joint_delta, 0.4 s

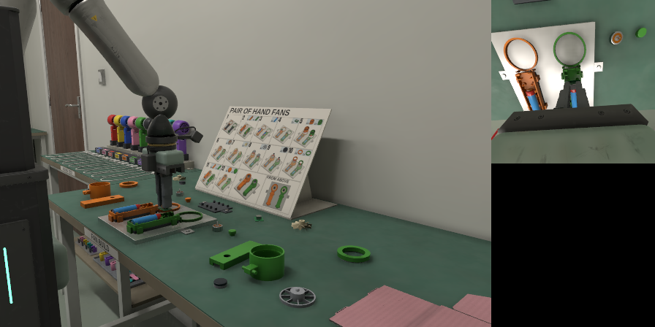R joints 82 13 -27 134 10 35 -26, -62 -335 63, 0 0 -100, -100 0 0, 11. Torso joints 425. Base. Camera -834 81 304, 75 -64 -18, -65 -76 -1

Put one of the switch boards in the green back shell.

R504507503500507493493489 B500500500
